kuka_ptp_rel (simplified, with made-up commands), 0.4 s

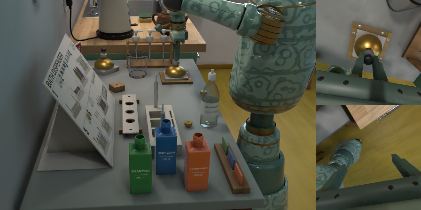R joints 50 126 -28 137 156 -105 57, 213 -410 262, 1 0 -100, 0 -100 0, 110. L joints 110 2 -110 95 -99 83 -96, 387 -46 105, 0 0 -100, 35 -94 1, 21. Torso joints 410. Base. Camera 106 1564 651, 20 -88 -43, -97 -22 1

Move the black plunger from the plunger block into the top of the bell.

R: PTP_REL {A1 0.34, A2 0.26, A3 -0.13, A4 0.22, A5 0.14, A6 0.02, A7 -0.07}
L: PTP_REL {A1 0.99, A2 0.25, A3 0.62, A4 0.50, A5 0.54, A6 0.70, A7 -0.18}
L: GRIP(1.1)
